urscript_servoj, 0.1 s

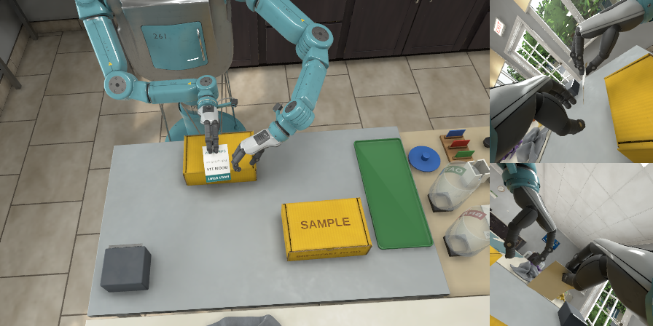R joints 58 -8 -88 82 -42 -88 89, 543 122 979, 82 0 -57, 57 0 82, 0, tips 16 40 123, 22 50 125, 4 52 125. L joints 67 49 -61 76 116 -53 -60, 583 213 950, 14 -31 -94, -39 86 -35, 36, tips 15 -21 124, 21 -72 125, 4 -73 125. Torso joints 304. Base. Camera 1216 234 1950, -54 -2 -84, 5 100 -5
servoj([1.0097, -0.1346, -1.5339, 1.4298, -0.7314, -1.5384, 1.5493]) # right
rq_move(255) # right
set_thumb([0.016, 0.040, 0.123]) # right
set_index([0.022, 0.050, 0.125]) # right
set_middle([0.004, 0.052, 0.125]) # right
servoj([1.1704, 0.8468, -1.0630, 1.3233, 2.0332, -0.9188, -1.0471]) # left
rq_move(159) # left
set_thumb([0.015, -0.021, 0.124]) # left
set_index([0.021, -0.072, 0.125]) # left
set_middle([0.004, -0.073, 0.125]) # left
set_torso([0.304])
set_base([0.000, 0.000, 0.0000])

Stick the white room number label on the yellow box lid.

servoj([1.0101, -0.1356, -1.5326, 1.4223, -0.7292, -1.5329, 1.5524]) # right
set_thumb([0.019, 0.049, 0.120]) # right
set_index([0.021, 0.041, 0.121]) # right
set_middle([0.005, 0.047, 0.123]) # right
servoj([1.1712, 0.8405, -1.0631, 1.3113, 2.0340, -0.9220, -1.0523]) # left
rq_move(158) # left
set_index([0.021, -0.073, 0.125]) # left
set_middle([0.004, -0.072, 0.125]) # left
set_base([-0.041, 0.002, 0.0022])
